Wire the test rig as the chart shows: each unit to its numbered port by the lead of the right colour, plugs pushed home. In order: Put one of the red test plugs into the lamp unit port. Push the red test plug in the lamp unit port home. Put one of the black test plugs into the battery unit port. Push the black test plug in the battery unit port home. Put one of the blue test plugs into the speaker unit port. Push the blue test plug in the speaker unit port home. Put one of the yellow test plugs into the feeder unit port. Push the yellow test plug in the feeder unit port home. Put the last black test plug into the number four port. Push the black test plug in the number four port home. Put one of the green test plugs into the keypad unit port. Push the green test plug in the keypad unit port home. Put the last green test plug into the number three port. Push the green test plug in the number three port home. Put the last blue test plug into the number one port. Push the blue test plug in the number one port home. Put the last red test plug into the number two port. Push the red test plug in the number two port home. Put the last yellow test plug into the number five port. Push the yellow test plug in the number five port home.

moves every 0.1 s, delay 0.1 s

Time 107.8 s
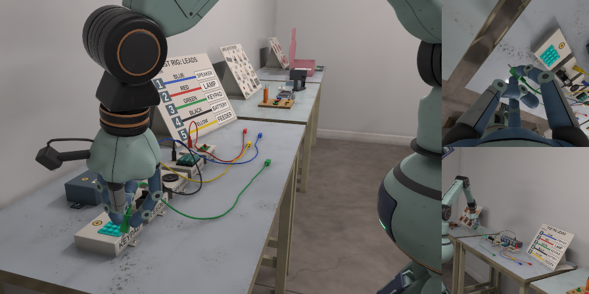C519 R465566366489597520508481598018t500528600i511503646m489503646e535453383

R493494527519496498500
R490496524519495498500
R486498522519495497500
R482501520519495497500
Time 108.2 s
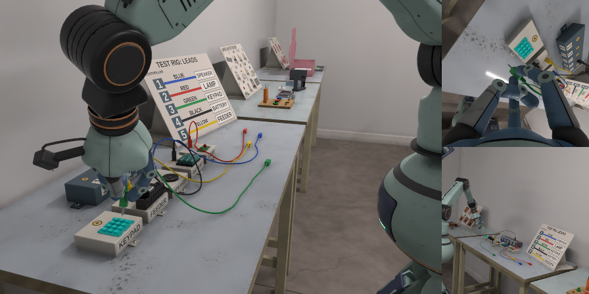C519 R461563378490589544501456590018t500528600i511503646m489503646e532457381

R479503519519495497500
R478505517519495498500
R478509515518495498500
R479516514513496498500
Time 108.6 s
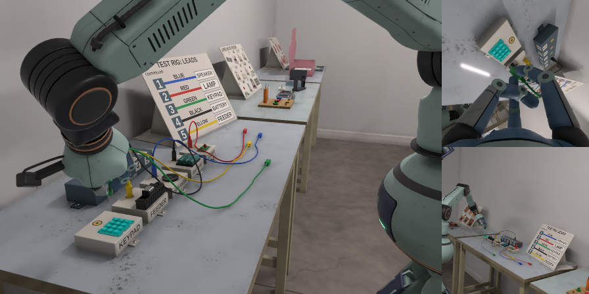C519 R451563386489575566493434574018t500528600i511503646m489503646e526470377

R481522514507498499500
R485525512
R489523509
R494514504
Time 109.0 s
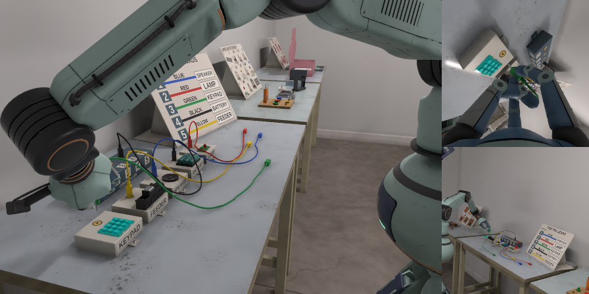C519 R444572392489569572490427568018t500528600i511503646m489503646e520485376

R498505501
R500501500500499500500
hold
hold
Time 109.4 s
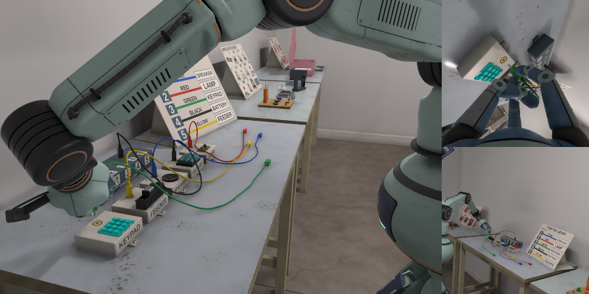C519 R443575392488569572490427568018t500528600i511503646m489503646e519488376

R501504500501500500500
R502509501502500500500
R501510501
R500508500
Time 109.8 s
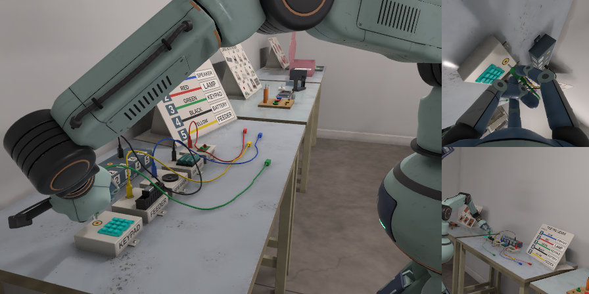C519 R443577393488567573490426567018t500528600i511503646m489503646e519490376

R500508500
R500508500
R500507499
R500508499
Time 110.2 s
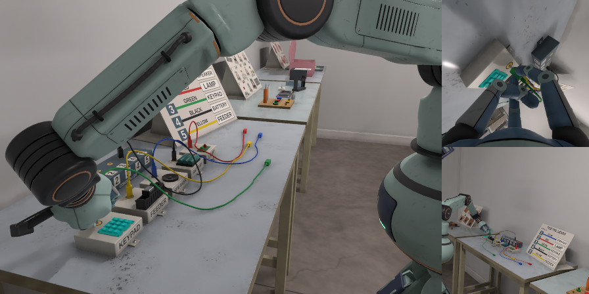C519 R443580392488567573490426566018t500528600i511503646m489503646e518492375

R500507500
hold
hold
Rt500500502i508505499m492505499
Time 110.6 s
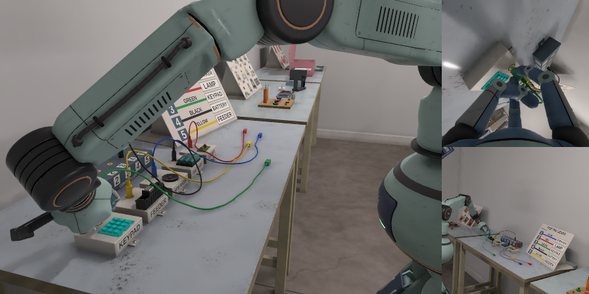C519 R443581392488567573490426566018t500528600i511504646m489504647e518494375

Rt500500499
Rt500500499i508504499m492504499
Ri508504500m493504500
Ri502502501m498502501
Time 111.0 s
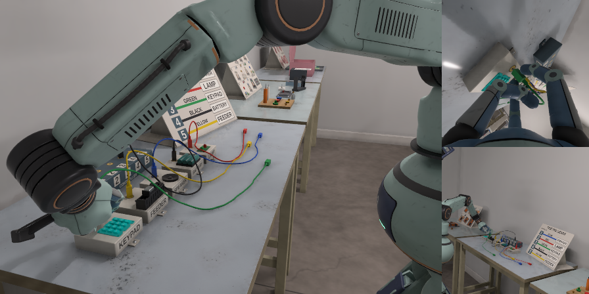C519 R443582392488567573490426566030t500528600i519508645m481508645e518494375

Rt500500501i499501501m501501501
Rt500500502
Ri498500501
Rt500500502
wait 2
R500495501496500499500
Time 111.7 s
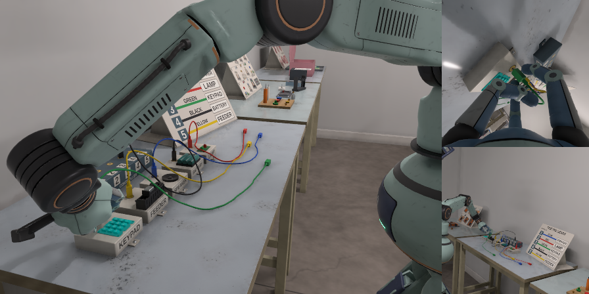C519 R443582392488567573490426567031t500528603i519510647m481510646e518494375

R500490503493500499500
R499487504491500499500
R499489503492500498500
R500493501495500499500
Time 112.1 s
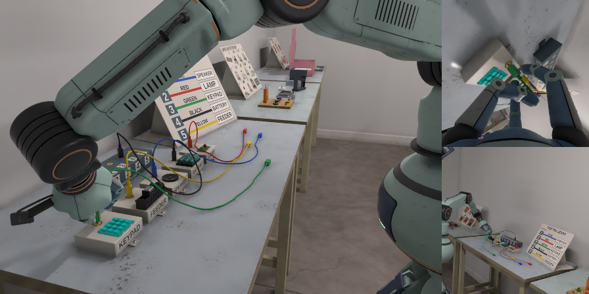C519 R443578393489575566489433574031t500528603i519510647m481510646e518487378

hold
R500500500
hold
hold
hold
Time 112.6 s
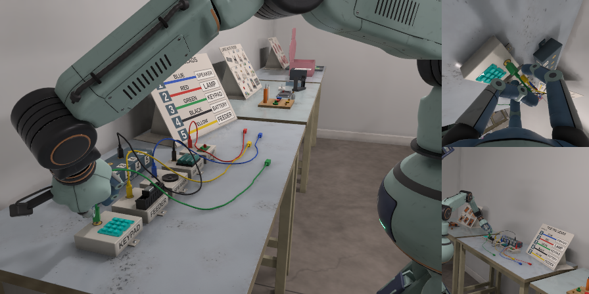C519 R443577393490576564488435575031t500528603i519510647m481510646e519485380

Ri489495499m509495500
hold
Ri489494498m510495499
Ri492495497m509495497
Ri491494496m512495496
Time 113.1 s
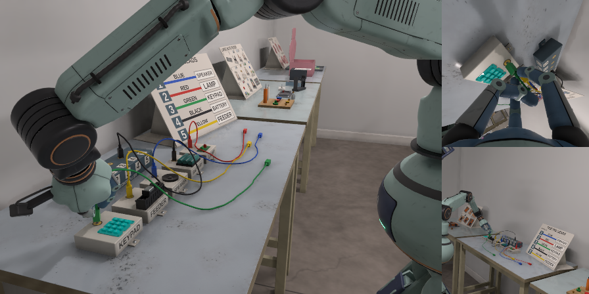C519 R443577393490576564488435575019t500528603i509506647m489506647e519485380

Ri486493493m514495495
Rt500500499i484493492m515495493
Ri482494490m518495491
Ri480496489m520496489
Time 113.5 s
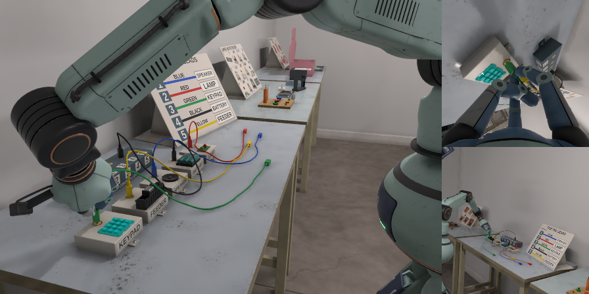C519 R443577393490576564488435575015t500528602i509503647m491503647e519485380

Ri479497489m521497489
hold
hold
R500505500
R500508500
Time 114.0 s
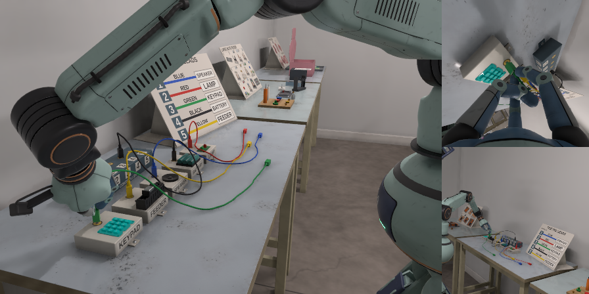C519 R443577393489576564488435575015t500528602i509503647m492504647e519485380

R500510500
R500512500
R500513500t500500499i494496496m506495496
R501514501499500499500i491493493m509491493
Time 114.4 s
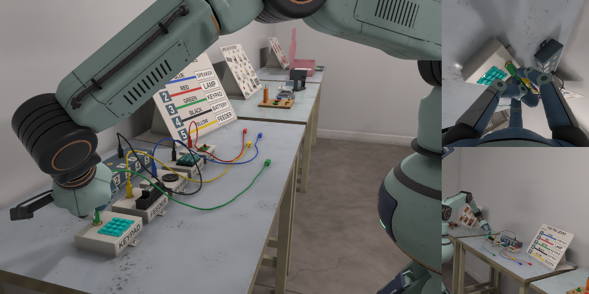C519 R443579393489576564489435575017t500528602i508506647m492507647e518486379

R500511501i488491491m511488491
Rt500500501i485487489m514485489
R500506501t500500502i486487490m513484489
R500503501i487487490m512483489
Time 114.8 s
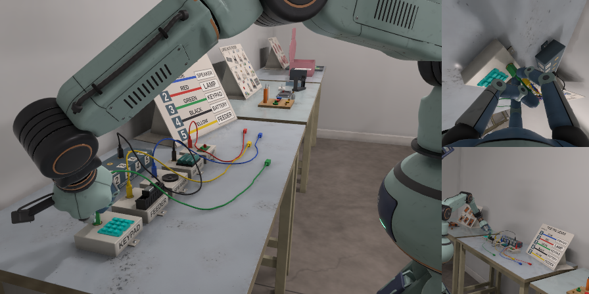C519 R443580394489576564489435575017t500528601i509505645m491506646e518487379

R500500501
R500499500
R501500499
R501501498
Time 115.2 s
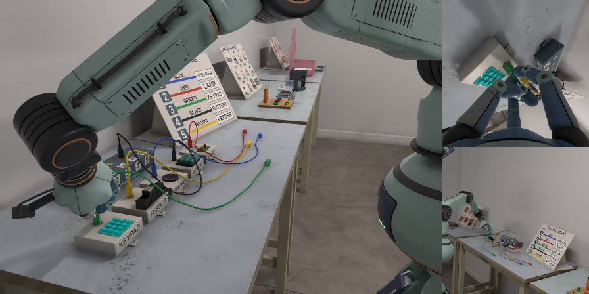C519 R443579395490576564488436576015t500528603i509499644m491499644e518486380

hold
Rt500500498i491507500m510507499
Rt500500499i504508501m495508501
Ri507507499m493507499
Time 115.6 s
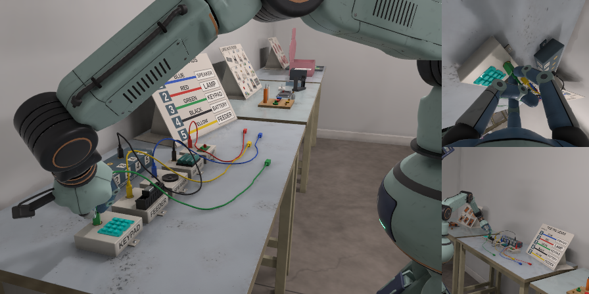C519 R443579394490577563488436576015t500528601i509502646m491502646e518486380

Rt500500501i510502499m490501499
Ri511501499m488501500
Ri505502501m495502501
Rt500500499i500503502m501503502
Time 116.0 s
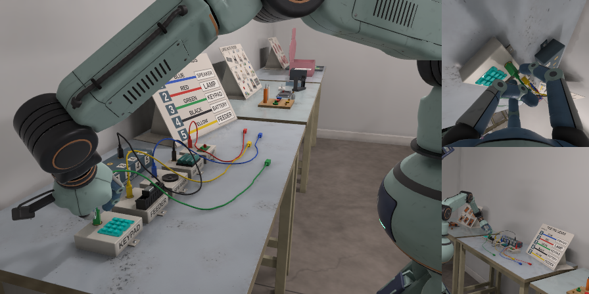C519 R443579394490577563488436576031t500528602i520506644m480505645e518486380

Rt500500498i497503502m504503501
Rm503502501
Rm502501500
Ri499500500
Rt500500501
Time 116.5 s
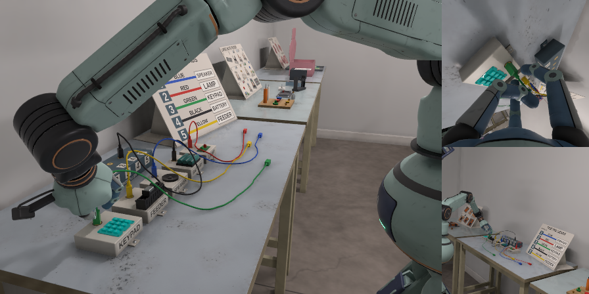C519 R443579394490577563488436576029t500528600i517509646m483509646e518486380

Rt500500502
hold
R500498499
R501488495
R502476490500499499500
R502466488501494493500
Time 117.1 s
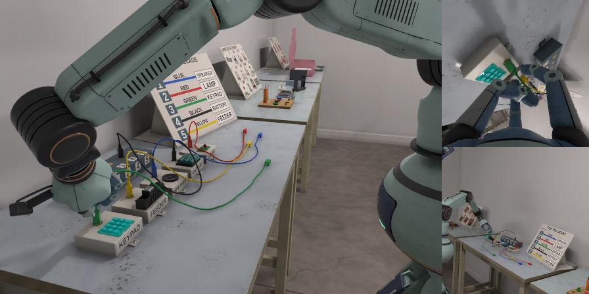C519 R443575393490577563488436576029t500528602i517509646m483509646e519484380

R503460489502488486500
R510461498503483480500
R520467510503479477500
R529480524502478476500
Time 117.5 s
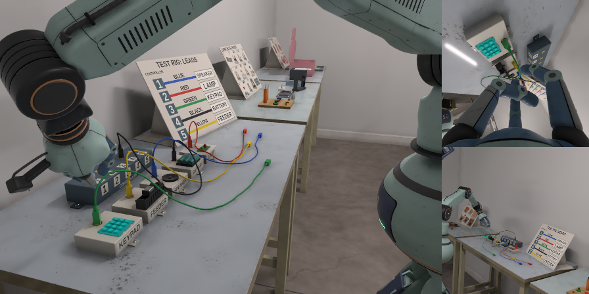C519 R446559390494577564459440568029t500528602i517509646m483509646e522476379

R535493535501480476500
R538500539501481477500
R539501540501480477500
R539502539500481478500
